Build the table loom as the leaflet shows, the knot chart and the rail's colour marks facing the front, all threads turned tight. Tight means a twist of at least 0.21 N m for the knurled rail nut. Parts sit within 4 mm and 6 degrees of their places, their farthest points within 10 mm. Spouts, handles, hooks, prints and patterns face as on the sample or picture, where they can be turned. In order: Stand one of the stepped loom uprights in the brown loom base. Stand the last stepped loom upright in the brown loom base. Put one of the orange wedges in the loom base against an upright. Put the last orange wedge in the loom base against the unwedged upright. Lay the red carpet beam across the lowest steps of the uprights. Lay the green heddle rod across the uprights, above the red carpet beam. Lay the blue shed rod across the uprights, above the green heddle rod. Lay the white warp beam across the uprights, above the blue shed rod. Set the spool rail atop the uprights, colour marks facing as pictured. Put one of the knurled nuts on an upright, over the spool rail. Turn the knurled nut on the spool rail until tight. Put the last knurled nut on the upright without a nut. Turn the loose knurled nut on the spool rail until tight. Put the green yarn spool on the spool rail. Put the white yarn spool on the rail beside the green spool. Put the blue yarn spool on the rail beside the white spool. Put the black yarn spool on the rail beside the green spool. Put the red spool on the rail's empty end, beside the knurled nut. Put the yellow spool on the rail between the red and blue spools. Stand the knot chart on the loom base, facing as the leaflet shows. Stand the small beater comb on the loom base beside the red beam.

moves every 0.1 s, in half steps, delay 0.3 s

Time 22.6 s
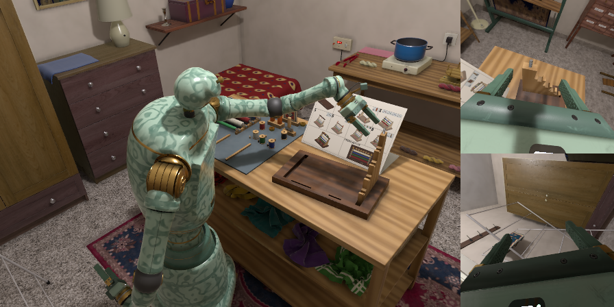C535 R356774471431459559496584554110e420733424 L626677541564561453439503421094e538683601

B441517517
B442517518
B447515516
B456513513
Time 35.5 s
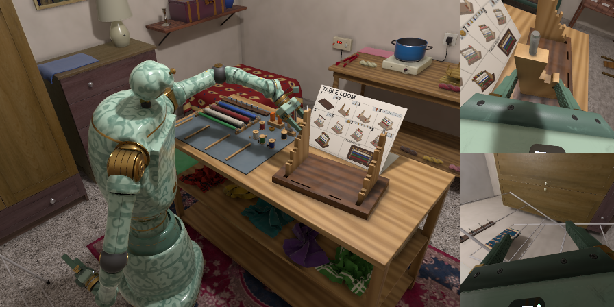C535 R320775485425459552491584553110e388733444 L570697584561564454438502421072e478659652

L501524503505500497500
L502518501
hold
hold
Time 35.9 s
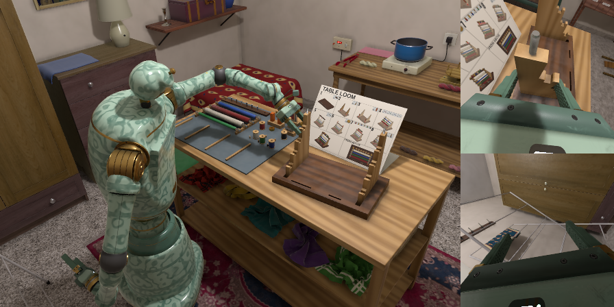C535 R320775485425459552491584553110e388733444 L570700585562564453438502421072e478661652

L500514500
hold
L500508500503500499500
L500504500500500500522
L500502500
hold
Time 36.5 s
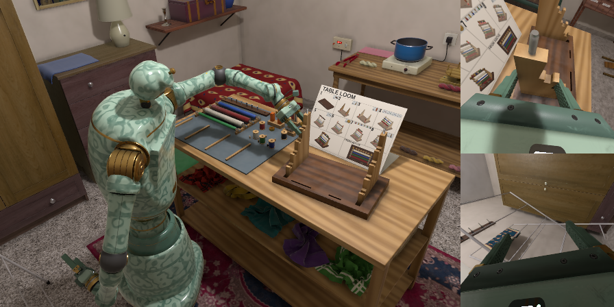C535 R320775485425459552491584553110e388733444 L570700585562563453438502421072e478662652

hold
hold
hold
L486486510
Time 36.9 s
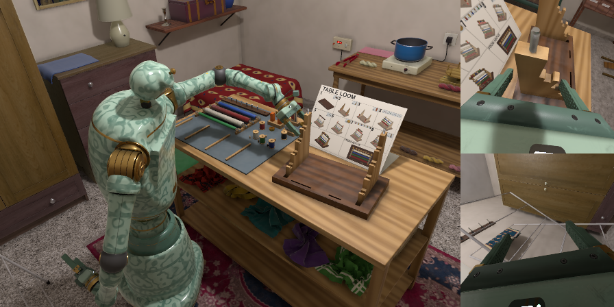C535 R320775485425459553491584553110e388733444 L570700585562563453438502421094e478662652

L472470521e476474524
L464456526
L464454528500498500500
L469466538503492505500
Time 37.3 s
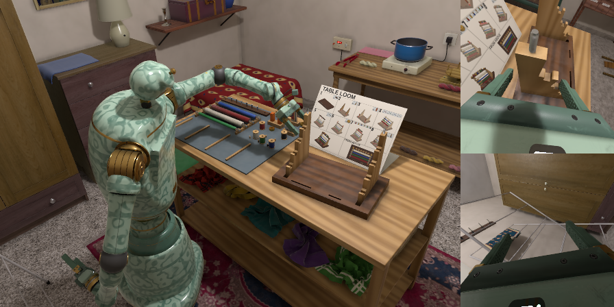C535 R320775485425459552491584553110e388733444 L569698586562563453439502421094e477661653

L474482550506484508500
L477498566507474511500
L479508579508466513500
L481514586508464515500
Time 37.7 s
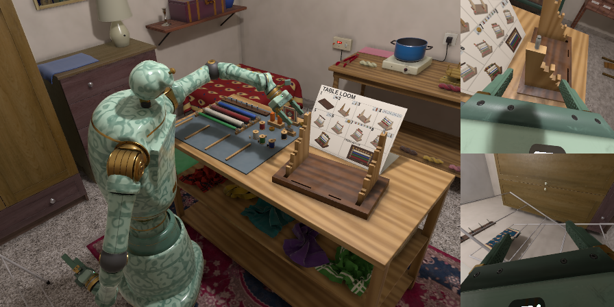C535 R320775485425459552491584553110e388733444 L562690594563565457442502419094e470657660

L484518585507464517460
L484522585505464516460
L484524585505462518460e484488512
L484526585505462518500e485488508
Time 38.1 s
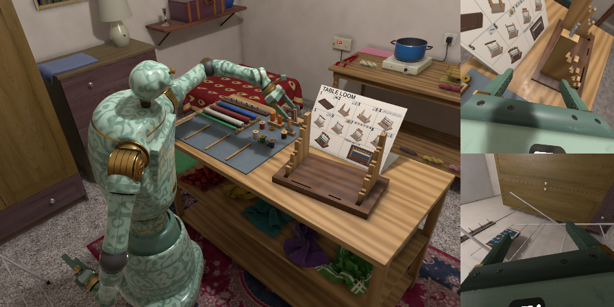C535 R320775485425459552491584553110e388733444 L557691610564572475462502408091e464655664

L484526583503464518500e487492507
L485528581501464517500
L484528583501464517500
L483530581499464516500
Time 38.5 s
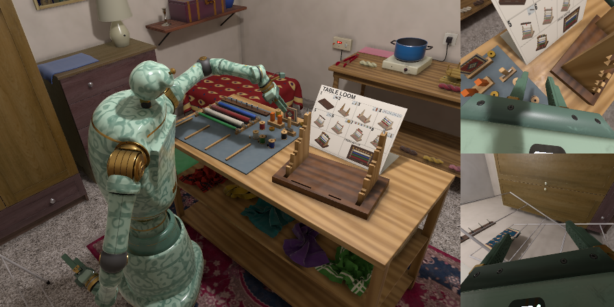C535 R320775485425459552491584553110e388733444 L554696628559581494488501401036e460655667

L484530579499464516500
L484532579496462518500
L484532579496462518500
L484532577495464515500
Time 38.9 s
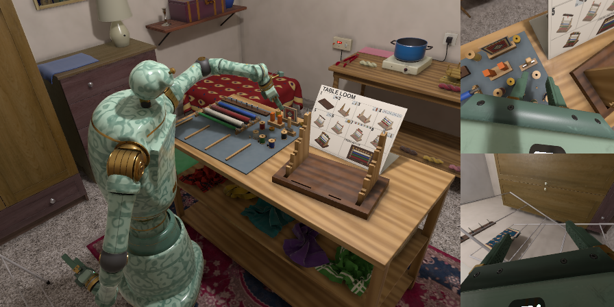C535 R320775485425459552491584553110e388733444 L551702645548587507514500401036e458655668

L485534575495464515500
L483538572493464515500e510498495
L484540570491464514500e513496492
L485542567491464514500
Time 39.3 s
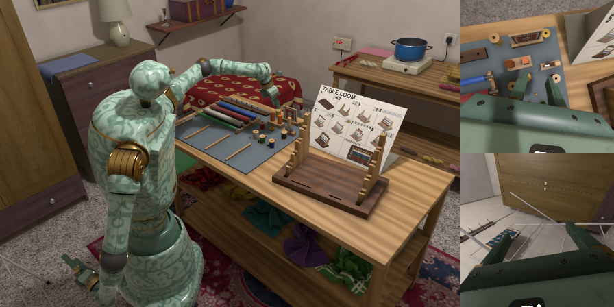C535 R320775485425459552491584553110e388733444 L547708661534593514539499408036e458657669

L488546559492466512500
L492544539493476508500
L495534522497488503500
L498518508499496502500
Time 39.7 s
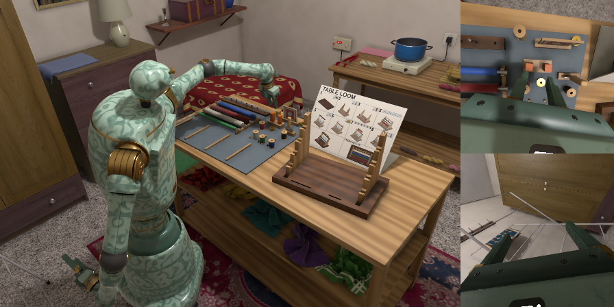C535 R320775485425459553491584553110e388733444 L544717675520597515562499421036e461657667

hold
L500502500
hold
L499506502
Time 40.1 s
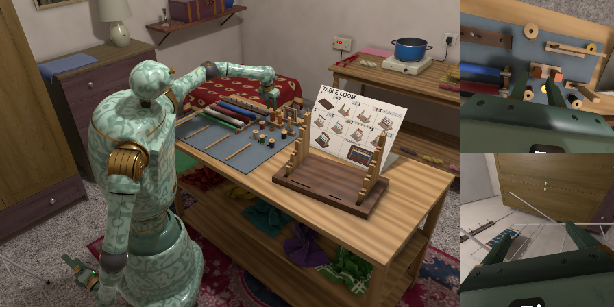C535 R320775485425459552491584553110e388733444 L543722680516598514568499427036e464660665

L500524500
L501544498
L501554498
L501552498
L498542499
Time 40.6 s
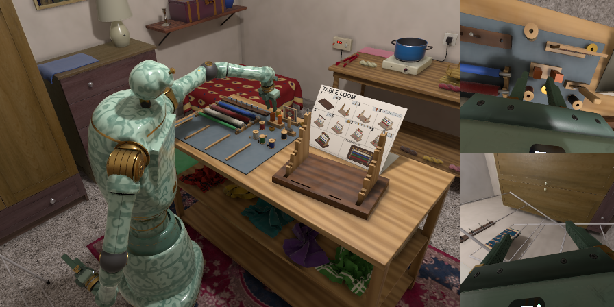C535 R320775485425459552491584553110e388733444 L543724680516598514568500427036e464661665

L498530499
L500516500
L500508500
hold
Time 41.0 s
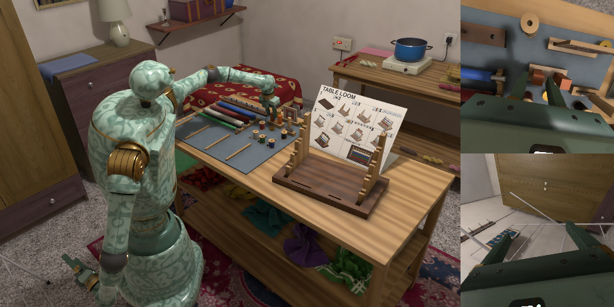C535 R320775485425459552491584553110e388733444 L543734679515598514568500427036e465664664

hold
L500502500500500500464
hold
hold
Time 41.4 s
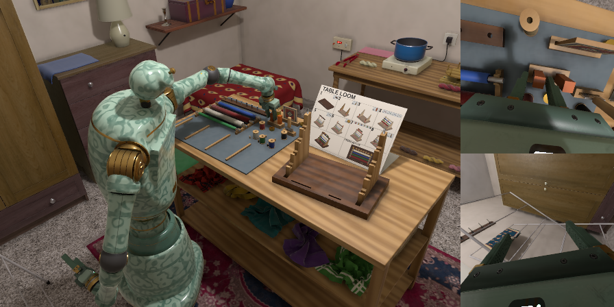C535 R320775485425459552491584553110e388733444 L543736679516598514568500427036e466665664

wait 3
L500482500
L500460500e494474505
L500444500
L500434500
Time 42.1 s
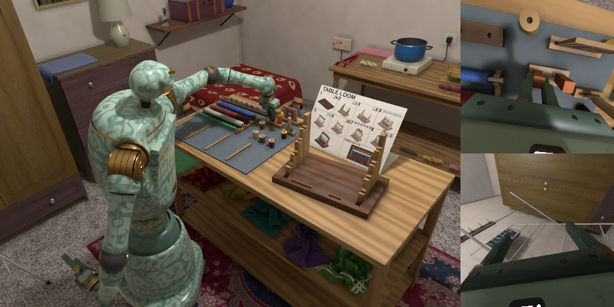C535 R320775485425459552491584553110e388733444 L543736679516598514568500427017e466665664

L498420499
L496406499
L492398498
L489398494e487458502
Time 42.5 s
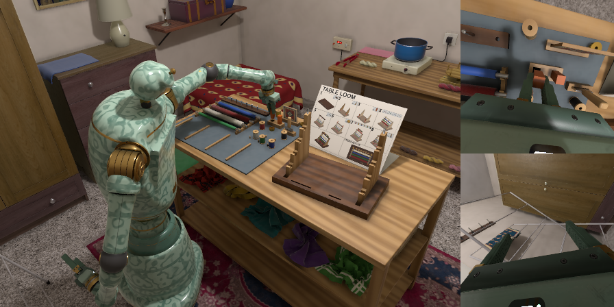C535 R320775485425459552491584553110e388733444 L543725679516598514568500427017e464661665

L484404491e486456498
L479412487
L475426486
L473440485500498500500
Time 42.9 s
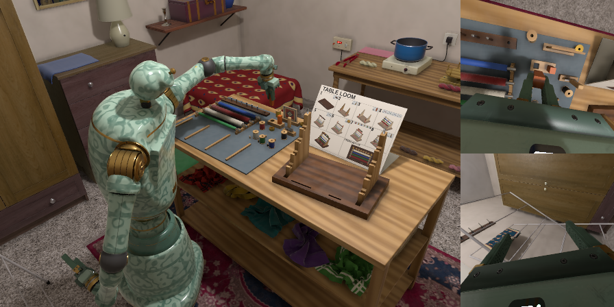C535 R320775485425459552491584553110e388733444 L542705679516598514568499427017e461654666

L475460486
L481478488
L492492493
L496500499
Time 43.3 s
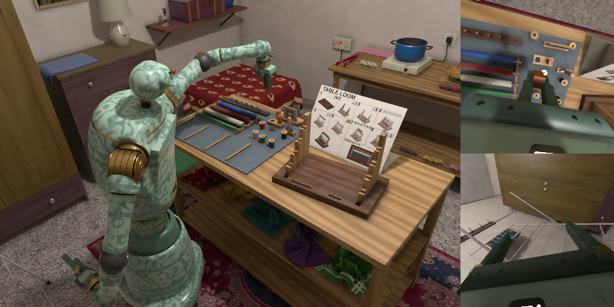C535 R320775485425459552491584553110e388733444 L537688676516598514568499427017e457649667

hold
hold
hold
B503499497
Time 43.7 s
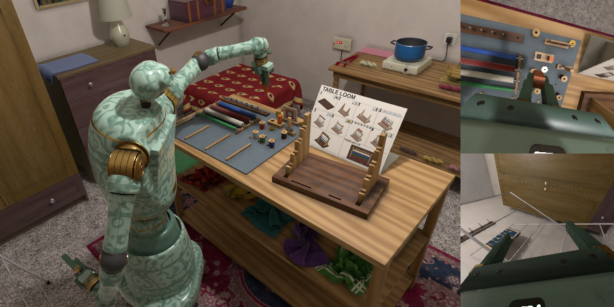C535 R320775485425459552491584553110e388733444 L535685674516598514569499427017e456648668

L500502500 B509497492
B515494487
B521492482
B525490478
B528489475
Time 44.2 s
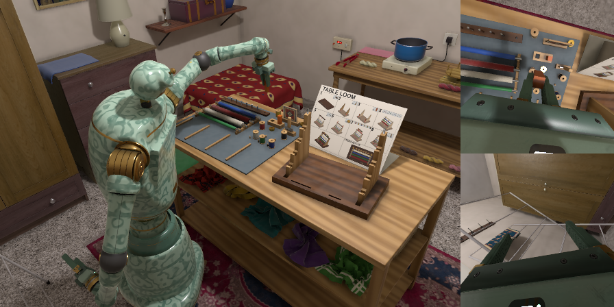C535 R320775485426459553492584553110e389733443 L537685673517598514568499427017e458648667

B529489474
B530489474
B529489475
B526490478
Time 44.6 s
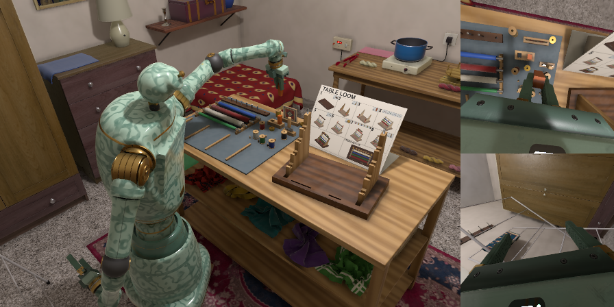C535 R326775484429459558495584553110e392733438 L554685658517598513563499423017e475648657

B521492481
B516494485
B510496491
B505498496
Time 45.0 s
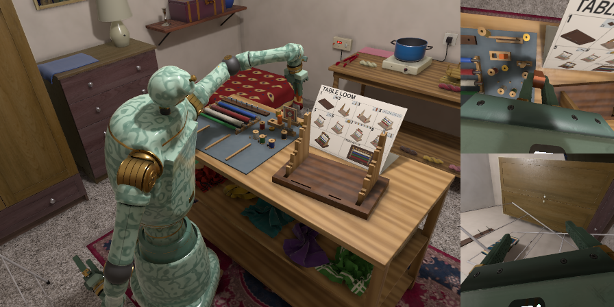C535 R334775482434459562498584554110e396733432 L573685639518598512558500418017e494648645

B504499496
B508499493
B515497488
B521496483
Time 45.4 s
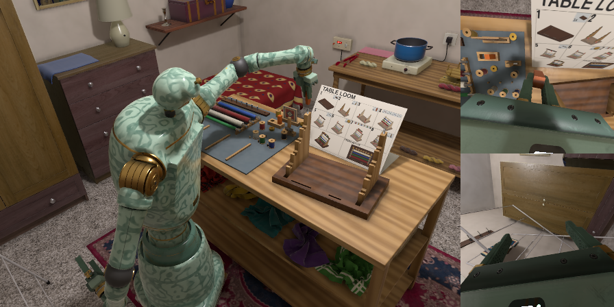C535 R336775482435459564500584554110e397733430 L581685631518598511555500417017e502648639

B525495480
B528495477
B530494476
B530494475
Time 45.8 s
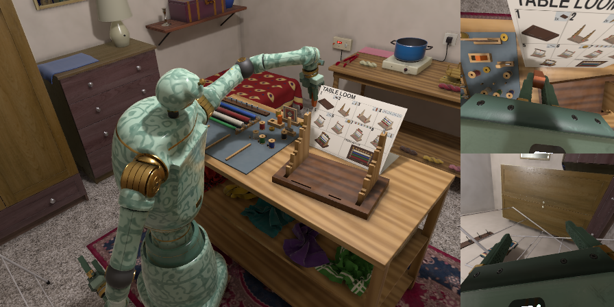C535 R340775482438459567502584554110e399733428 L589685624519598511552499415017e510648634

B529494475
B527495477
B525495480
B520496484
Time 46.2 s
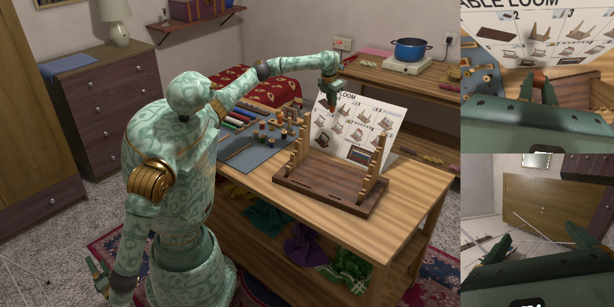C535 R348775481442459571506584553110e403733423 L606685605519598509546499411017e528648621

B515497488
B509499493
hold
hold
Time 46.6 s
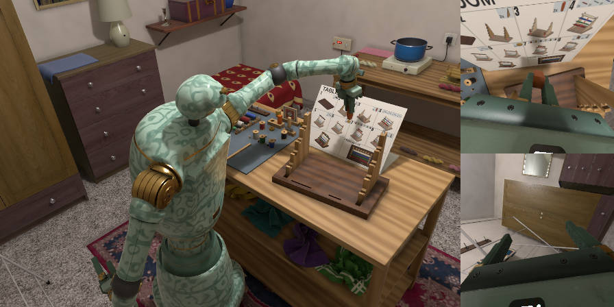C535 R354775480447459574509584553110e406733419 L620685589520598508541500409017e543648609

hold
hold
hold
hold
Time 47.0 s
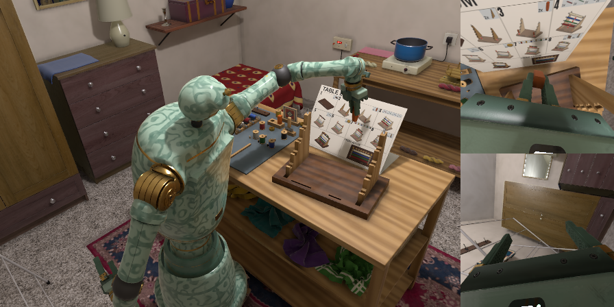C535 R356775480448459575509584553110e406733418 L622685585520598508540499408017e546648606

hold
L479506481500498500500
L459510458500494500500
L443514434500490500500
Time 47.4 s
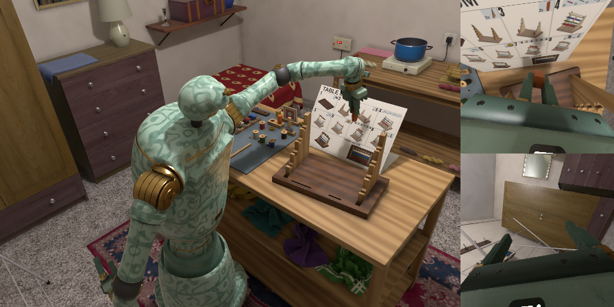C535 R356775480448459575509584553110e406733418 L622685585520598508540499408017e546648606

L438518417499486502500
L440522405499484502500
L445524401499484502500e513468473
L453526397499484502500e521462459
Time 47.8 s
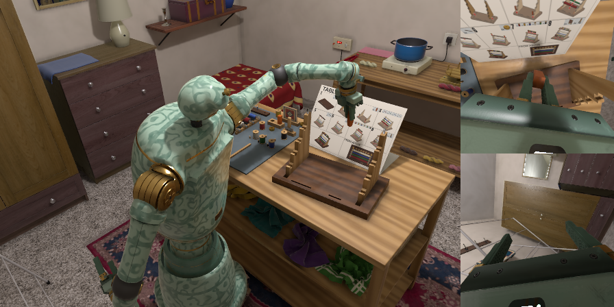C535 R356775480448459575509584553110e406733418 L614687575520597509545499410017e544649609

L462526394500484500500
L473530393500484500500
L482534391500484500500
L490536392500484500500
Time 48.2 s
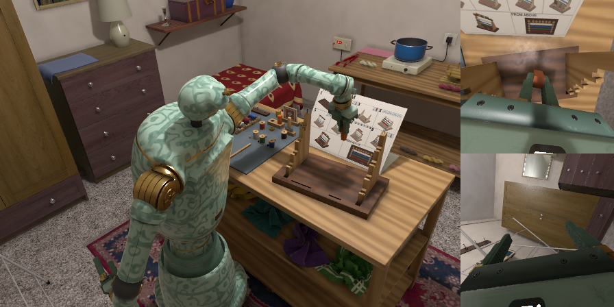C535 R356775480448459575510584553110e406733418 L603691555518598512555500416017e546644604

L498540392498484499500
L505542399498486499500
L512546403498486499500e527494402
L518552411498486499500
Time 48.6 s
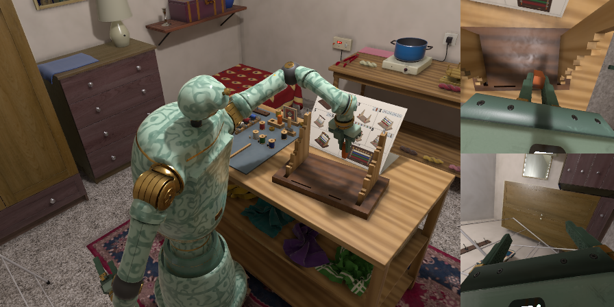C535 R356775480448459575509584553110e406733419 L600697532517598514564500423017e554639589

L522558419498486499500
L522562431499488497500
L521562446499488497500
L516562463501490498500
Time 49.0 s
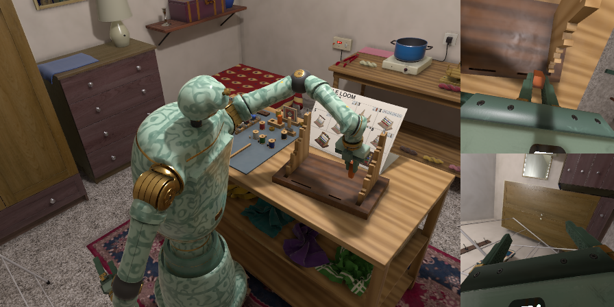C535 R356775480448459575509584553110e406733419 L603707513514598516572500431017e561640568

L512560476500492500500
L508550488
L504534495498498499500
L501518498
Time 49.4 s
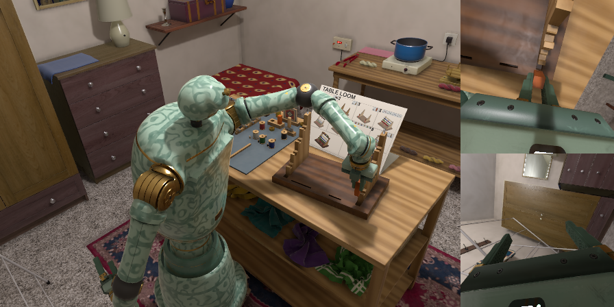C535 R356775480448459575509584553110e406733419 L606720503513598517577500437017e564648554

hold
hold
hold
L505512510
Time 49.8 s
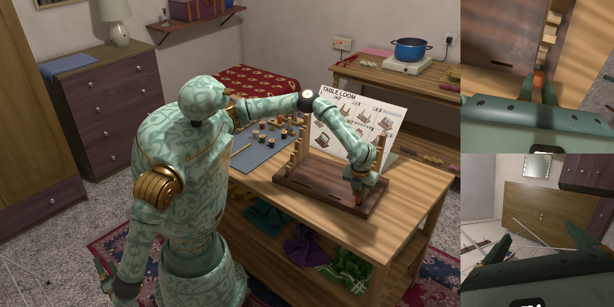C535 R356775480448459575509584553110e406733419 L607726501513598516579500438017e565653551

L512522516
L510528514500498500500
L506524508
L503522505503500499500
L501522503
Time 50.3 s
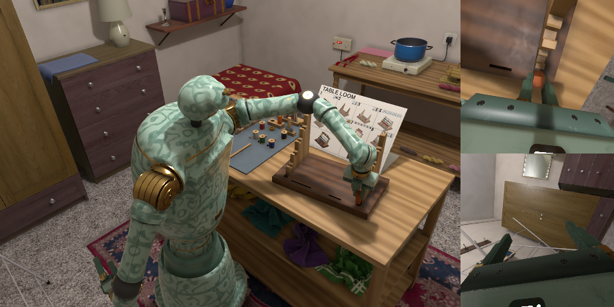C535 R356775480448459575509584553110e406733419 L609728503513598517579500438017e565654552

L501528503
L501534503
L501538503e501508498
L501542503e499504497
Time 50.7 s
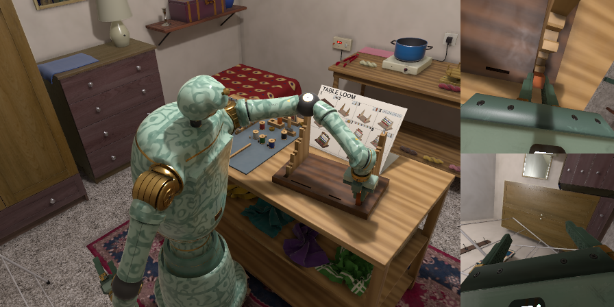C535 R355775480448459575510584553110e406733419 L609731504514597517579500438017e565656551

L499540502e501508498
L499534502
L499530502
hold
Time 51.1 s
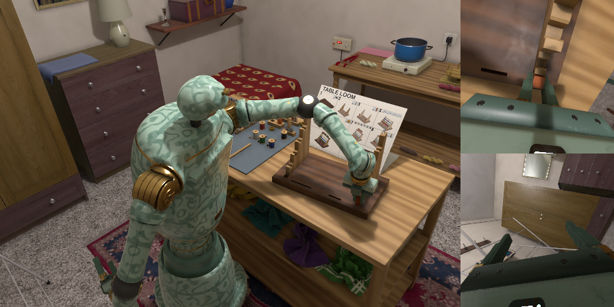C535 R355775480447459575510584553110e406733419 L609735504514597518579500438017e565658550

hold
hold
L499516502
L499508502
L499502502
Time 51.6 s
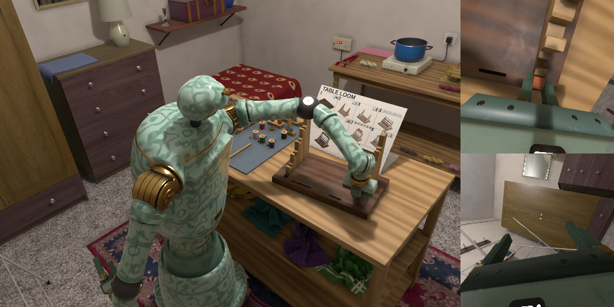C535 R355775480447459575510584553110e406733418 L609736504514597518579500439017e565659550

L499498502
hold
hold
L500498500500500500513
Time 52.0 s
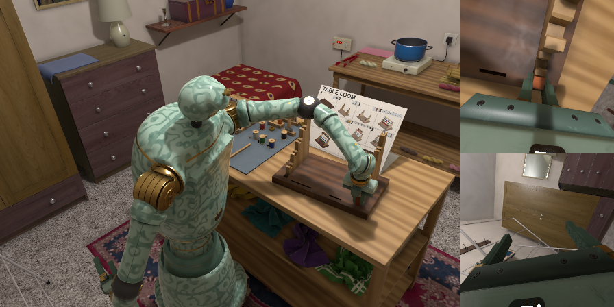C535 R356775480448459575509584553110e406733418 L609736504514597518579500438017e566659550

hold
hold
hold
hold
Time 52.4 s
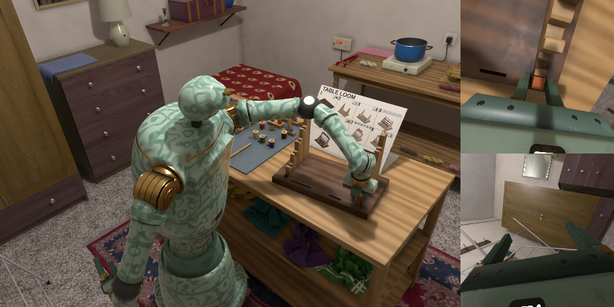C535 R356775480448459575510584553110e406733418 L610736504514598517579500438030e566659550

hold
L500482500
L500460500
L500440500
L497432501
L499416502e487440508
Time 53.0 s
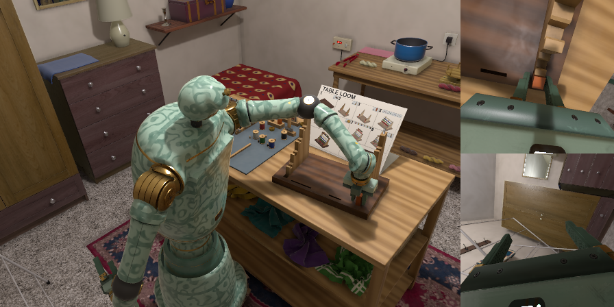C535 R356775480448459575509584553110e406733418 L610735504513598518579500438030e565658551

L497402503
L492394504
L488396505
L485402508e484456516
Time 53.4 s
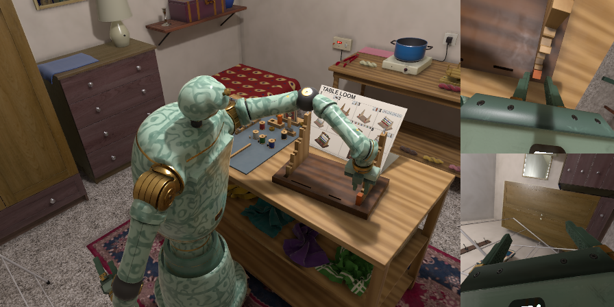C535 R356775480448459575509584553110e406733418 L609720504514598517579500438030e564649553

L479408512
L476422516
L474436517
L475458513
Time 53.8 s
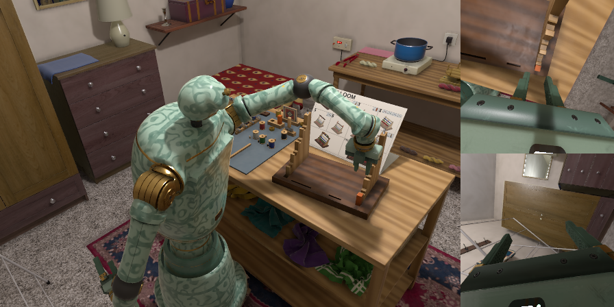C535 R356775480448459575509584553110e406733418 L607698505514598517579500438030e561639556

L480476510
L489492507
hold
hold
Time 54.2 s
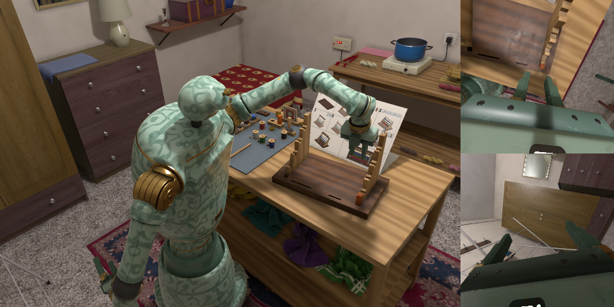C535 R356775480448459575509584553110e406733418 L602683508514598517578499438030e558631560

hold
B496500505
B486499519
B474497538
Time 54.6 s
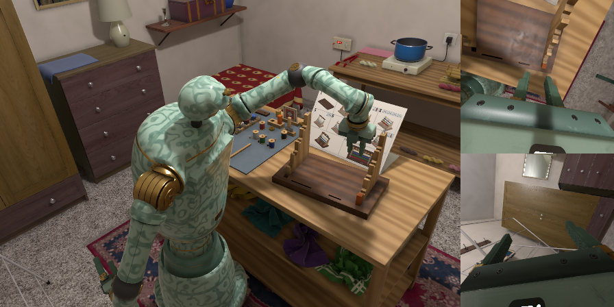C535 R356775480448459575509584553110e406733418 L601682509514598517579500438030e557630561

B466496550
B465496550
B472498540
B485499522
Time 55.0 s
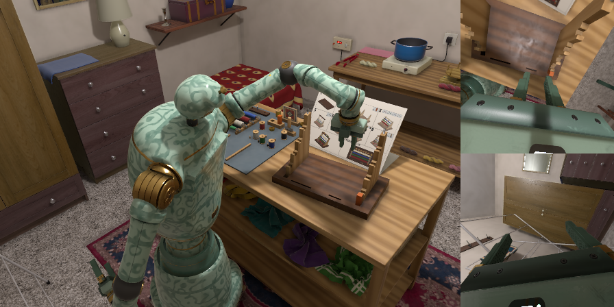C535 R352775476442459571506584553110e406733418 L594682523512598518583500444030e549631569

B490500514
B484501523
B473502541
B466503552
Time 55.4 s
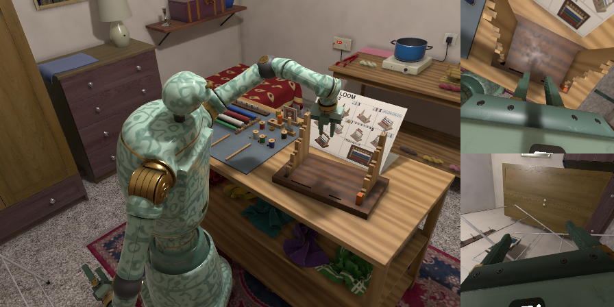C535 R346775472436459565501584554110e407733419 L582682542511598519588500452030e531631586

B466503550
B475502538
B488501519
hold
